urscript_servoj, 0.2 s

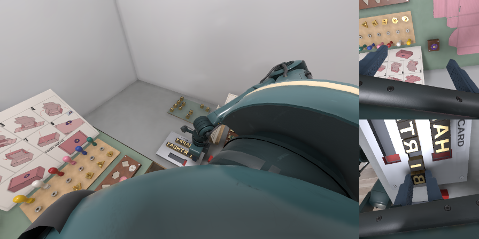R joints 62 78 -110 134 -126 59 45, 222 -271 42, -5 9 -99, 35 -93 -10, 23. L joints -28 123 35 93 119 -91 21, 433 392 400, 0 0 -100, 0 100 0, 110. Torso joints 469. Base. Head -41 49. Camera 88 -51 593, 49 -43 -76, -66 -75 0
servoj([1.0771, 1.3529, -1.9210, 2.3469, -2.2014, 1.0345, 0.7867]) # right
rq_move(201) # right
servoj([-0.4815, 2.1426, 0.6088, 1.6303, 2.0731, -1.5883, 0.3682]) # left
rq_move(0) # left
set_torso([0.469])
set_base([0.000, 0.000, 0.0000])
set_head([-0.7162, 0.8556])

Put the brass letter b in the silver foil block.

servoj([1.0683, 1.3441, -1.9231, 2.3483, -2.2373, 1.0487, 0.8130]) # right
rq_move(255) # right
